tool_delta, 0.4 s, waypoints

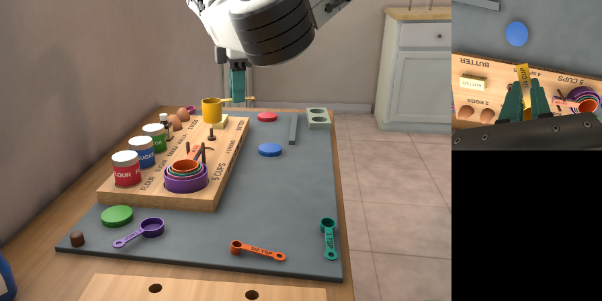R 17 266 889, 0 100 0, 18 0 -98, 17. Base. Camera 436, -2 41 91, 100 4 0

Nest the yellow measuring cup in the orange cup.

R455536491500500448497 B500500500
